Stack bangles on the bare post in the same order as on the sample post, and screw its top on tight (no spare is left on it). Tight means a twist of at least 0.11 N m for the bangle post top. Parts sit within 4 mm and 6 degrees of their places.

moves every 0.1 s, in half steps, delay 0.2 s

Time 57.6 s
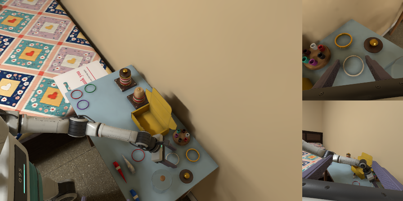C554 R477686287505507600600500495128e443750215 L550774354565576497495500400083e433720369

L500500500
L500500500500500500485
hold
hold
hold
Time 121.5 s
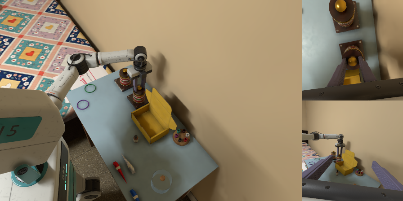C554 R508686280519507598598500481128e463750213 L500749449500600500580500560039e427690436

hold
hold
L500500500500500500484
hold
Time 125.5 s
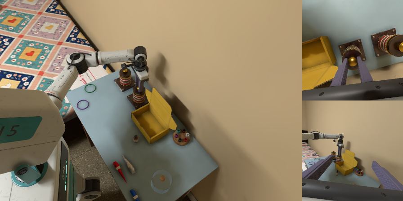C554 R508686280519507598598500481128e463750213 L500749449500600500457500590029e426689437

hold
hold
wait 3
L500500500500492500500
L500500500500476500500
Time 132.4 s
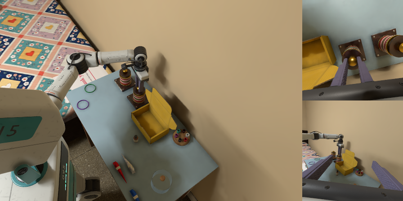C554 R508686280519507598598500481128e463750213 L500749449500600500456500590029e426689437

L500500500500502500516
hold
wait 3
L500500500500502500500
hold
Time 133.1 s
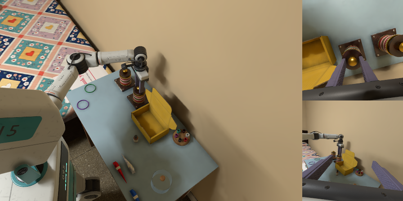C554 R508686280519507598598500481128e463750213 L500749449500600500456500590044e426689437

hold
L498484501500496500510
L497466499500492500529
L487448487500486500500
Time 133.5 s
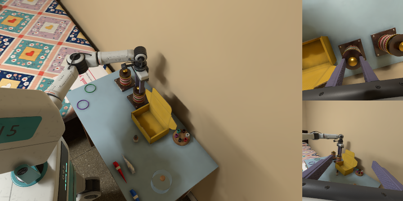C554 R508686280519507598598500481128e463750213 L500749449500600500457500590044e426689437

L471442473500482500536
L453452456500482500500
L439468444498482501513
L435476442498482501500
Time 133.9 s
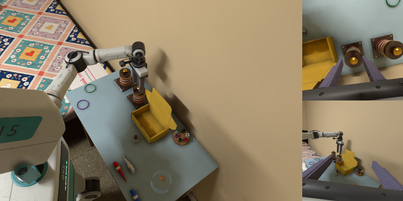C554 R508686280519507598598500481128e463750213 L497739447501600500448500586074e424687437

L441480447498484501503
L457486458498490501500
L472492470498494501500
L484498486
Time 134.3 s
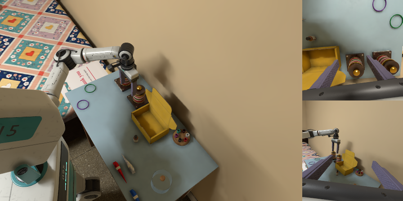C554 R508686280519507598598500481128e463750213 L484733435501600501437500578090e411686439

L495500496
hold
hold
L500500500
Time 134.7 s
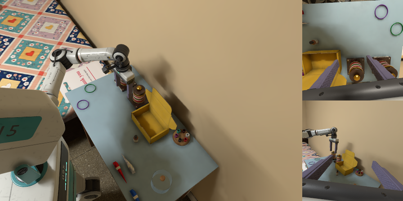C554 R508686280519507598598500481128e463750213 L480732431501600500435500576090e408686439

hold
hold
hold
hold
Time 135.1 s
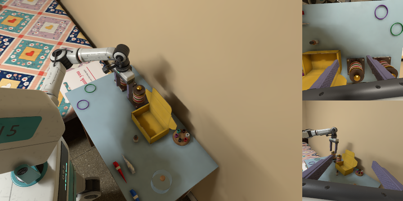C554 R508686280519507598598500481128e463750213 L480732431500600500435500576090e408686439

hold
hold
hold
hold
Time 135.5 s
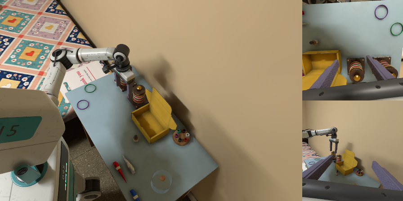C554 R508686280519507598598500481128e463750213 L480732431500600500435500576090e408686439

done
